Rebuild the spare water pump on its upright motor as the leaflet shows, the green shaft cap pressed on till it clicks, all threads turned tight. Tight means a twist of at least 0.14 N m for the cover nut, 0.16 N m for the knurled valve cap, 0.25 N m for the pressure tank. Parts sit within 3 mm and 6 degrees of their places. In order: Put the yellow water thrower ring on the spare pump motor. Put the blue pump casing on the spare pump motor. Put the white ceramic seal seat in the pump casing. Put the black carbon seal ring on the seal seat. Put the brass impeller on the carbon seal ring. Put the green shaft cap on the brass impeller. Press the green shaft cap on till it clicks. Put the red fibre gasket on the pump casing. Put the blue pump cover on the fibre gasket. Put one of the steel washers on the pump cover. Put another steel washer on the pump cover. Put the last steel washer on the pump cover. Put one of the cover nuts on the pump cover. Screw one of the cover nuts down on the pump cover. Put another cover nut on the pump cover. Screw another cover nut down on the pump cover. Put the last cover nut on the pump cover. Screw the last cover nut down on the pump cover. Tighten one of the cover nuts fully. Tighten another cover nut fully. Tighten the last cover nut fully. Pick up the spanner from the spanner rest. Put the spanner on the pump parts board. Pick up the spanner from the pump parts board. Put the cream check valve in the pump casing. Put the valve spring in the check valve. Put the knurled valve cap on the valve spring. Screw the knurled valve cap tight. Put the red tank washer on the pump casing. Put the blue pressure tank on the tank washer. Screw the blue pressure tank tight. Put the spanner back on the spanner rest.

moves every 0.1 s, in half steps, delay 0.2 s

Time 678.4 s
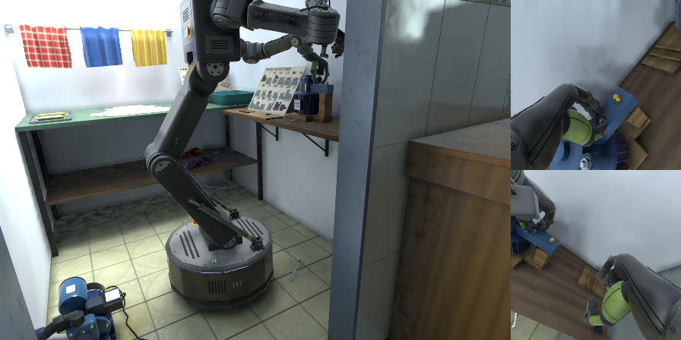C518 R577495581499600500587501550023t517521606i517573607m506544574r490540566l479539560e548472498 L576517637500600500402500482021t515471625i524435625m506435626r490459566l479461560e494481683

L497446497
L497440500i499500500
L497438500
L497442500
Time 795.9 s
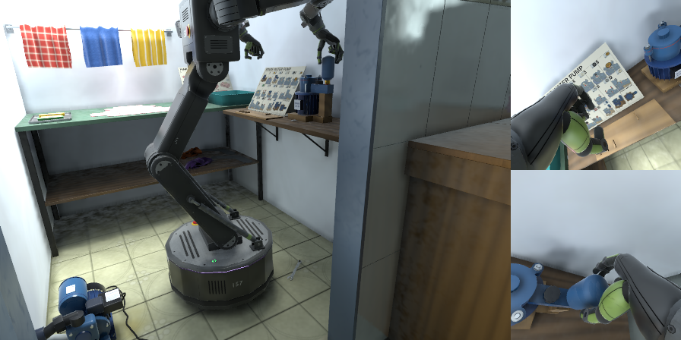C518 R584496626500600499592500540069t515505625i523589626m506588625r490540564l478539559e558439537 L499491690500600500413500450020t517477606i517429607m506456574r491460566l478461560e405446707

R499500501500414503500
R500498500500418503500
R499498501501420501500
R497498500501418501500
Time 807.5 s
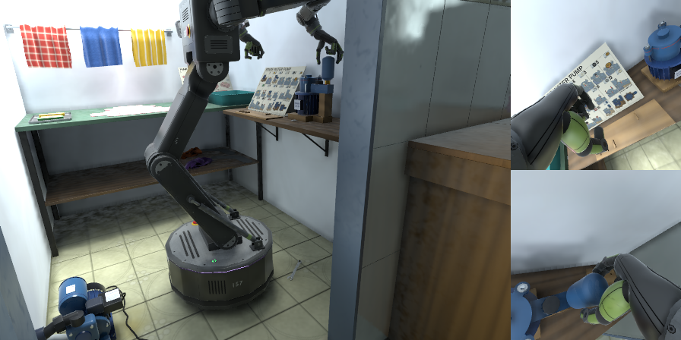C518 R583496626500600500600500498068t515505624i523588625m506589625r490540566l479539560e556439549 L499491690500600500413500450020t517477606i517429607m506456574r491460566l478461560e405446707

R500498500503462500500
hold
hold
R497498497500502500500
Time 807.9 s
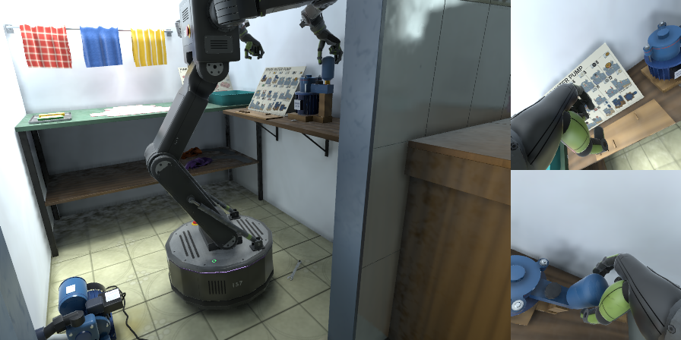C518 R584496626500600500594499535068t515505624i523588625m506589625r490540566l479539560e557440540 L499491690500600500413500450020t517477606i517429607m506456574r491460566l478461560e405446707

R499498496
hold
R502498496
R503498497t500506500i500496500m500495500
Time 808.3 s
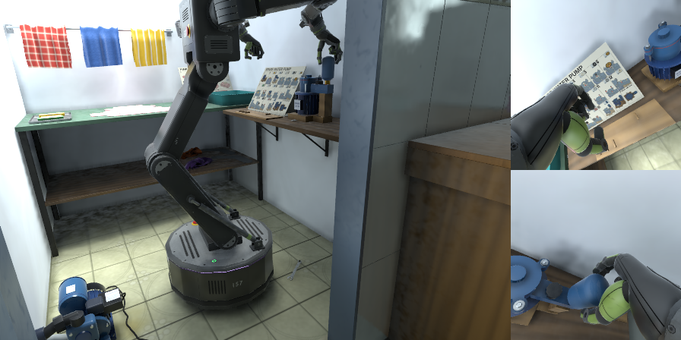C518 R583496626500600500594499534068t515505624i523588625m506589625r490540566l479539560e557440540 L499491690500600500414500450020t517477606i517429607m506456574r491460566l478461560e405446707

hold
R499498499i500496500m500495500
Rt500505500i500495500m500495500
Rt500500501m500495500
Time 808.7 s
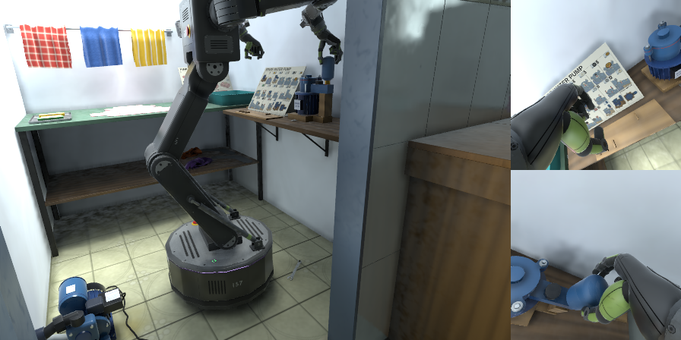C518 R584496626500600500594500534060t515510624i523585625m506584625r490540566l479539560e557440540 L499491690500600500413500450020t517477606i517429607m506456574r491460566l478461560e405446707

Rt500499500i500495500m500495500
Ri500495500m500495500
Rt500499500i500495500m500495500
Ri500495500m500501500
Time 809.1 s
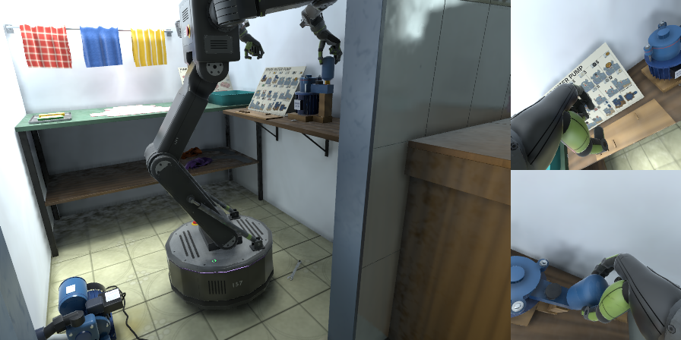C518 R584496626500600500594500534055t515509624i523579626m506579625r490540566l479539560e557440540 L499491690500600500413500450020t517477606i517429607m506456574r491460566l478461560e405446707

Rt501509500m500496499r500500499l500500499
Rt502524497i499491498m500490497r500500497l500500498
Rt503536492i499484496m500483495l501500497
R497498497500504500500t503536492i499482496m500483495r500500497
R497498497500520500500t503537491i498480496m499480495r500500497l501501497e496490520
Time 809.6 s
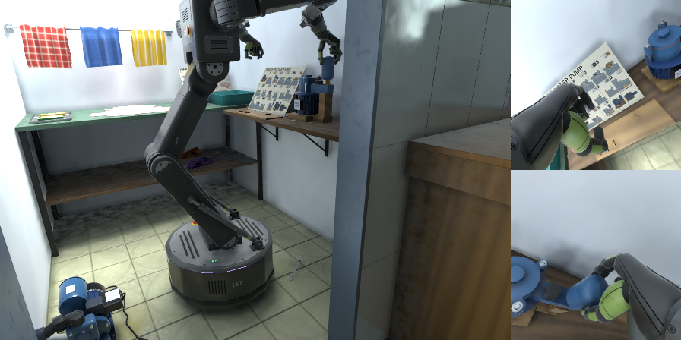C518 R584496626500600500594500534051t515512625i523577625m506578625r490540564l479539559e557440540 L499491690500600500413500450020t517477606i517429607m506456574r491460566l478461560e405446707

R499496496500538500500m499480494r500500497
R499496496500546500500r500500497l500500498
R499496493500544500500t509536491r500500497l500500498
R498496491500530500500t514536491l500500498
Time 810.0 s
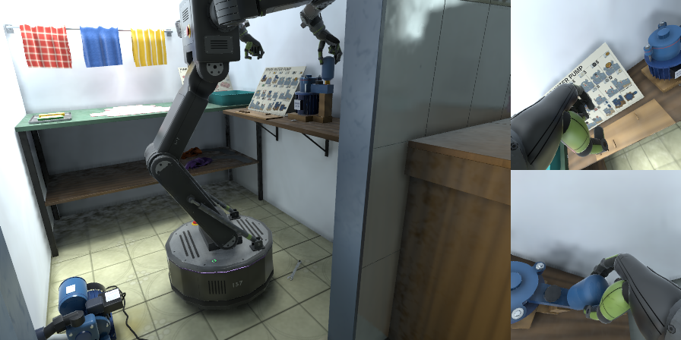C518 R584496627500600500599500517049t509513624i525576625m507578625r490540561l479540555e557439546 L499491691500600500414500450020t517477606i517429607m506456574r491460566l478461560e405446707

R498496489t518536491r500501497l500501498
hold
Rt520536491m498478494l500501498
Rt514526496i497487497m498484496l500500499
